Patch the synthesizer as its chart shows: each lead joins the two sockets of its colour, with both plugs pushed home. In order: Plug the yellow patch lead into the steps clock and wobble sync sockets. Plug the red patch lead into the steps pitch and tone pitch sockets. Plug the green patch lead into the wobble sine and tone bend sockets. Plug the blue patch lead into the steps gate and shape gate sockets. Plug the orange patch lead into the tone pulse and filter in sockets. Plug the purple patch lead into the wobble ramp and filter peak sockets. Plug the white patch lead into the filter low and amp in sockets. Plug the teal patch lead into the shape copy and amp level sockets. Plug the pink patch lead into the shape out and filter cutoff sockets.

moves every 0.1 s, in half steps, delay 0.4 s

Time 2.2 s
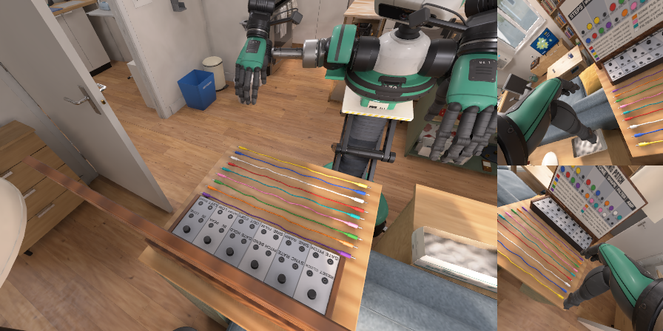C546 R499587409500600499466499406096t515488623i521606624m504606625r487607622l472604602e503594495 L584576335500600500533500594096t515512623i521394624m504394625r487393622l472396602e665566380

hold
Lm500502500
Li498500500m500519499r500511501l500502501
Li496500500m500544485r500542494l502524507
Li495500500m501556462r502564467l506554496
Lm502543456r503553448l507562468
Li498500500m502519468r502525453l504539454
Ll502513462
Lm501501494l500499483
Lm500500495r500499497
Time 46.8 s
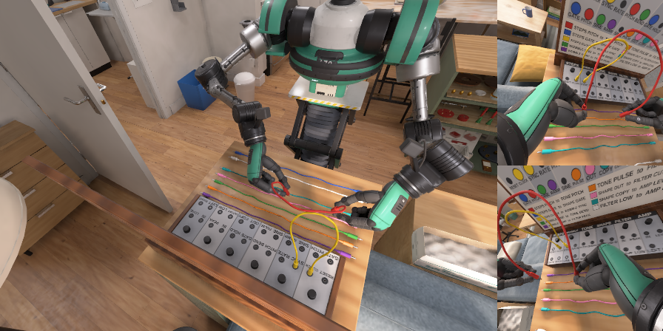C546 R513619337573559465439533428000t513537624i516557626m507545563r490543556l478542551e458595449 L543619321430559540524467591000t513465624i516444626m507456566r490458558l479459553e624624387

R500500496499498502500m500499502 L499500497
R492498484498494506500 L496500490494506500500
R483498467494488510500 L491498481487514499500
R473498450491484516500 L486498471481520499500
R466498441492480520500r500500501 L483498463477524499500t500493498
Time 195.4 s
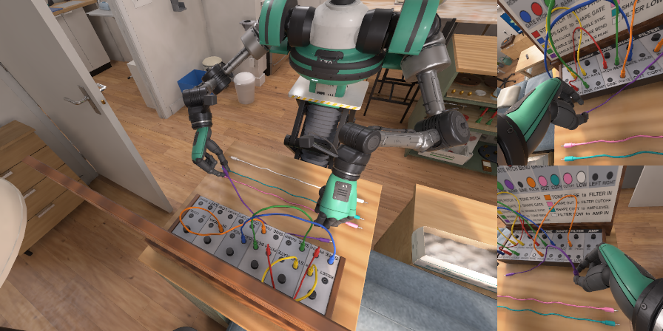C546 R470621358560576474439522424000t513537625i516557625m507544566r490542559l479540554e457608471 L535632323492599514523488597009t515470625i515436626m507456574r491460566l479461559e620607371

L504524495483504469500
L506524496485504468500
L506524496487502469500
L503520497488502476500
L503514499490502483500
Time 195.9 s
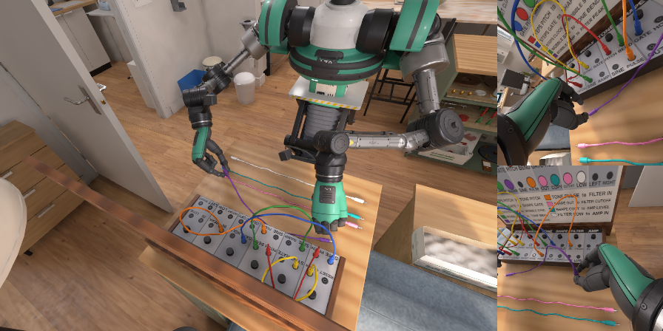C546 R470621358560576474439522424000t513537625i516557625m507544566r490542559l479540554e457608471 L537638321519598500523495597009t515470625i515436626m507456574r491460566l479461559e615605370

L503506499496502490500t500499500
hold
L500500500500500500500
hold
Lt500502500i500498500
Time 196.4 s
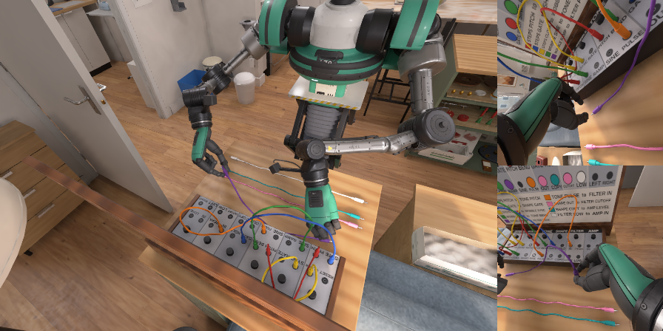C546 R470621358560576474439522424000t513537625i516557625m507544566r490542559l479540554e457608471 L539643320541591490525500597009t515470625i515436626m507456574r491460566l479461559e609604370

L499500502498502495500t500507500i500494500
L498502504495504485500
L496502505492504477500
L496504505492506473500e471488497
L495510507492506473500
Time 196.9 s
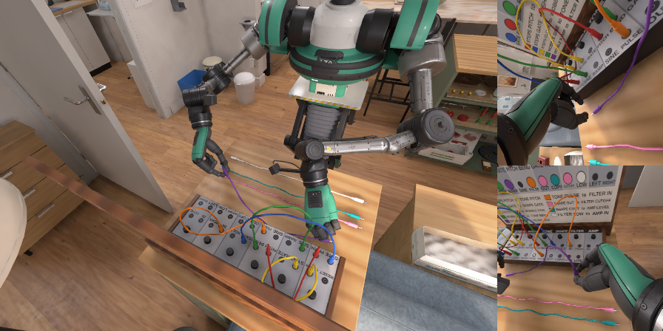C546 R470621358560576474439522424000t513537625i516557625m507544566r490542559l479540554e457608471 L539643320543590489526500597011t515471625i515434626m507456574r491460566l479461559e608604370

L495512507491506470500
L497520507491506470500
L498528506492506473500
L498538506495506481500
L498544504498504490500
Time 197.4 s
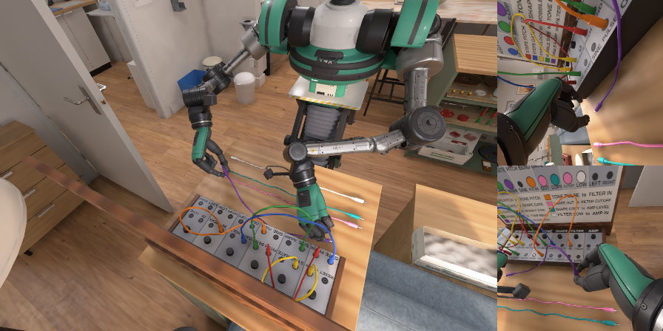C546 R470621358560576474439522424000t513537625i516557625m507544566r490542559l479540554e457608471 L539644321560578481530500595017t515476625i515430626m507456574r491460566l479461559e602602369

L500538500
L500526500498500499500
L502512501
hold
hold
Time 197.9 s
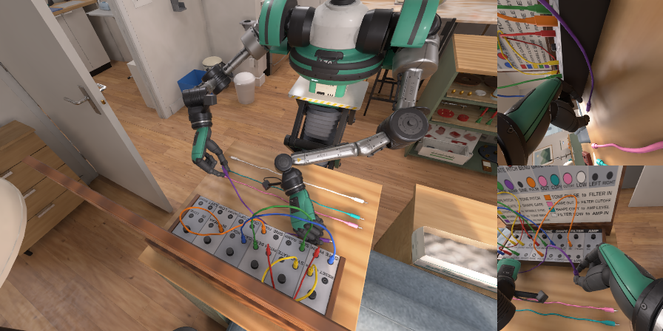C546 R470621358560576474439522424000t513537625i516557625m507544566r490542559l479540554e457608471 L539654322572564474534500594017t515476625i515430626m507456574r491460566l479461559e594605373

L499500502500498500500t500495500i500504500
L499500502500496500500t500496499i500503499
L501498503502496501500t501492498i501508498m500500498r499500499l500499499
L501498503502496501500t500499500i500502500m499500500r500500501l500499500
L501500503500494500500t500497499i500504499m500500499r499500500
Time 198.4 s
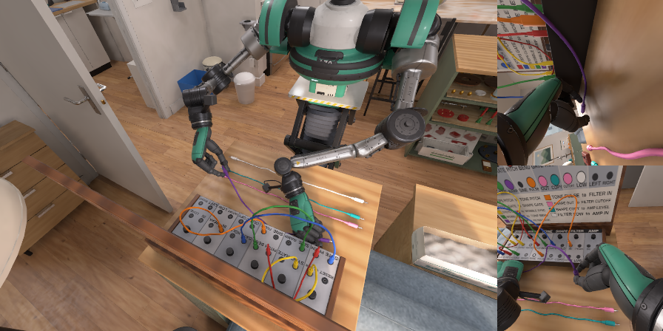C546 R470621358560576474439522424000t513537625i516557625m507544566r490542559l479540554e457608471 L539655322572564474534500594017t515476625i515430626m507456574r491460566l479461559e594606374

L501500503t500494499i500507499m500500498r500499498l500500498
L503498503500494500500t500500501i499500500m500500501r500500501l500501500
L502498505500490500500t500501501i500498501r500500501
L501500507500492500500t500497499i500503499m500501500r500501500l501500500
L502500505497496501500t500501500i500499500m500500501r500500501l500500501
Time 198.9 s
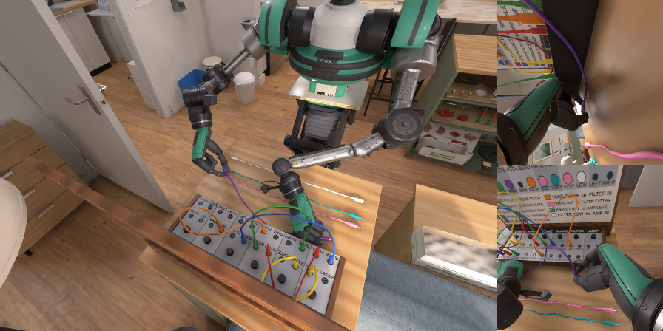C546 R470621358560576474439522424000t513537625i516557625m507544566r490542559l479540554e457608471 L539656323573564478530500596008t515470624i515437625m506456573r490460566l479460559e592606374

L504500502490498502500
L505502498486500503500r500500501l500500501
L508504497490500502500
L510508498
hold
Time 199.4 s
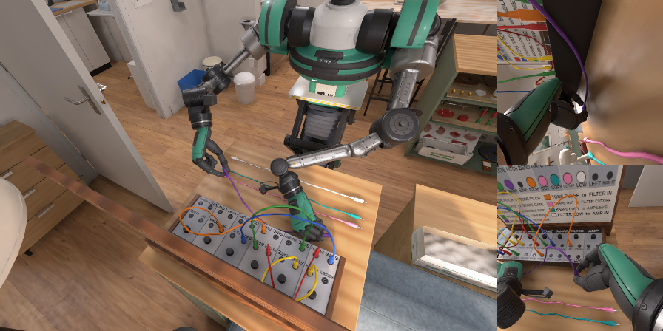C546 R470621358560576474439522424000t513537625i516557625m507544566r490542559l479540554e457608471 L539655324574564481524502597004t515467623i516439625m506457574r490460566l479461559e591606375

Lt503501501
Li500499500
Lt503496499i500504499m500500498r500500499l500500499
Lt504493498i501507498m500500497r500500497l501500497
Lt503490497i501510497m500500497
Lt503490498i501509498m500500497r500500497
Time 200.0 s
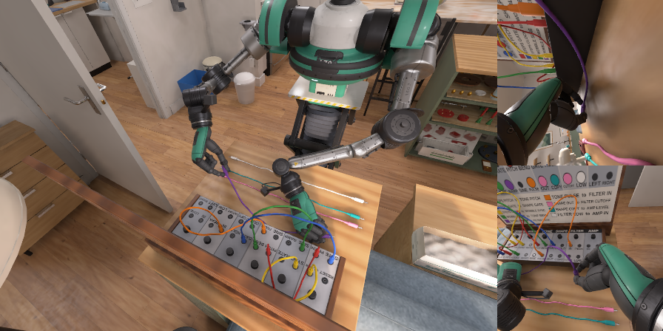C546 R470621359560576474439522424000t513537625i516557625m507544566r490542559l479540554e457608471 L540656323573564477524508597007t512468624i515437625m506456575r490460566l479461560e592607375

L502504501500500500500t503493498i501507498m500500497r500500497l501499497
Li501507498m500500497r500500497
Lt502493498i501508497m500500497r500500497
Lm500500497r500500497l500500498
R501498498 Lm500500497l500500498
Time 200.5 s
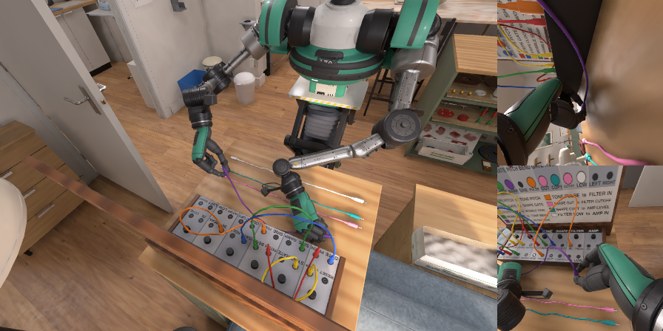C546 R470621358560576474439522424000t513537625i516557625m507544566r490542559l479540554e457608471 L541656323573564477524508597000t513463622i516441624m506456571r490460563l479461557e593607375

R500494500 L502500501m500500497r500499497l500500498
R500490500 L503494499
R500486500 L503488499m500500497l500499499
R502484501 L500484500t501497499i500504499m500499498r499499499
R504490500498500499500 L497482503500500504500t501500500i500501500r499498499e506490492
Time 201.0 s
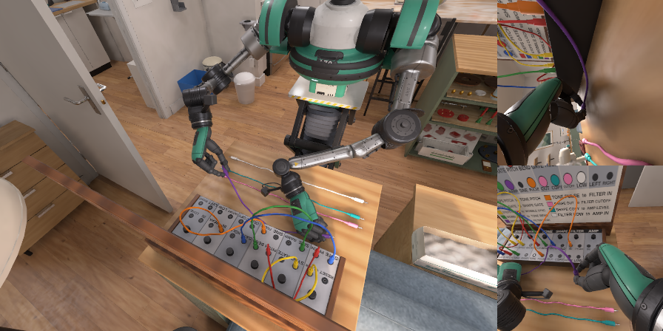C546 R470621358560576474439522424000t513537625i516557625m507544566r490542559l479540554e457608471 L541656323573564477524508597000t514462623i516442624m507456566r490460559l479460553e593607375

R505496498 L497480503502500512500m500500501r499498500l500499501e514490488
R506500496496500498500 L497478503506500518500m500501502r500499501l500500501
R508500497494500498500 L497474501508502523500t500498500
R507500499494502498500 L499474502508502527500m500500502r500500501l500501501
R506500500494502498500 L499472502510502532500
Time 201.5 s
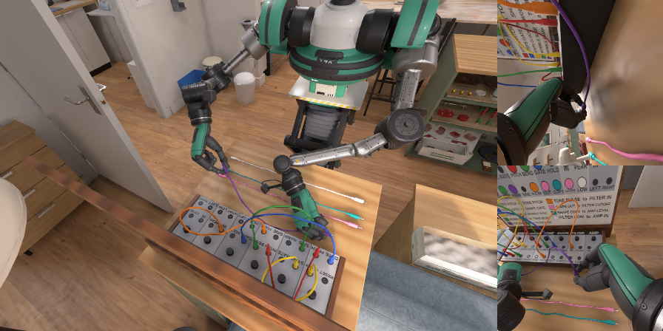C546 R471618358560576474439522424000t513537625i516557625m507544566r490542559l479540554e457607470 L540652324571567477524508597001t514464623i516441624m507455563r490458557l478459552e595605373

R504500500492502499500 L499468502511500535500i500502500
R503500499492500499500 L498466504511500535500
R502500501493500497500 L497466503510502534500t501498500
R502500501493502497500 L495468502510502534500t501497499i500503499
R504500502493502497500 L494468504510502534500t501502501i500498501m499501508r500502508l501501506
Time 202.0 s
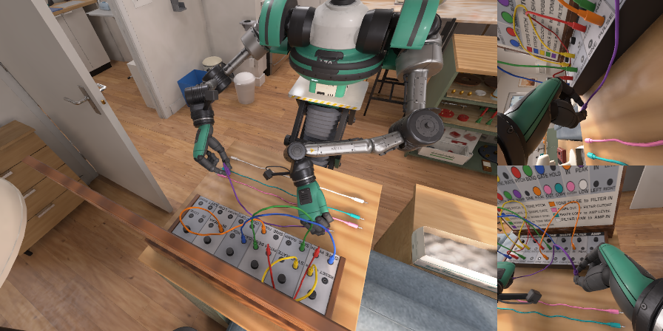C546 R472618357561573469438519424000t513537625i516557625m507544566r490542559l479540554e457609471 L539646324552583482524506597000t514464623i516441624m507456566r490458558l478460553e603605371

R504500502492500499500 L494468504510502534500t500499501i500501501e539500501
R504500500492500499500 L494470504511502535500e538500503
R503502499494502498500 L492472503511502535500t500497501i500503501l500500502e534504506
R502500501494502498500 L491474505511500535500t500496500i500504500
R502500501494500498500 L495480502509500525500t500496500i500505500
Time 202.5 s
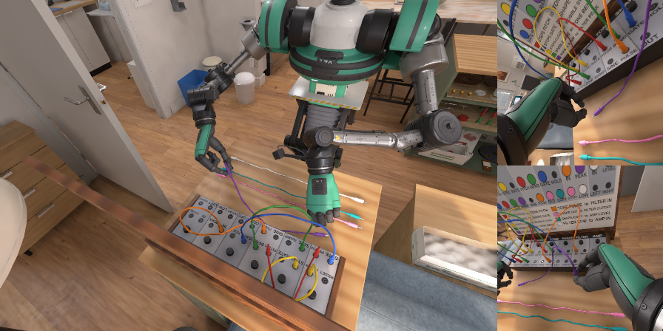C546 R473618357562569463438514423000t513537625i516557625m507544566r490542559l479540554e458611475 L536637326519598491523505597000t515462624i516442625m506457572r490460564l479461558e616606370

R500500500 L499492502t500497499i501504499
Lt501492497i502508497m500500499r500500498l501500499
L500500500500500500500t501491497i502509497m501500497r500500497l501500497
L500500500t500495499i500505499
Lm500500497r500500497l500500497
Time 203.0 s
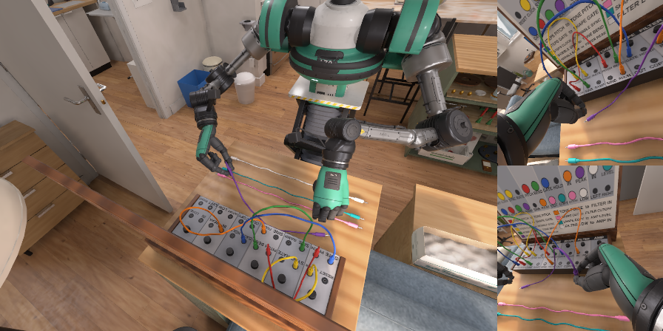C546 R474618357563567460438511422000t513537625i516557625m507544566r490542559l479540554e459612477 L534632327494600499523502597000t515459625i516446626m506457574r490460566l478461560e622607372

Li500505498m500500497
L500502500500500496500t500499499i500501499m500500499r500500499l500500499
L500506500499502493500t500506500i499494500m500500503r500500502l500500502
L501510498496502488500t500511500i499490500m500500505l501501503
L503512499496502483500
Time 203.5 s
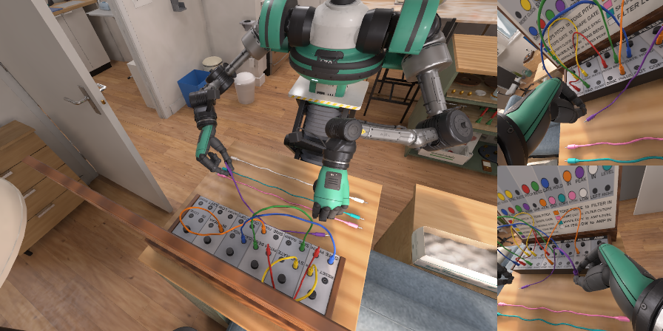C546 R474618357563566460438512422000t513537625i516557625m507544566r490542559l479540554e459612477 L534632327494600499523502597000t515458625i516447626m506457570r490460563l479461556e623607372

L501516498494504478500r500500502l500500502
L502520496494504474500r500500502
L503522497493504471500
L503524499493504471500
L503524499494504472500
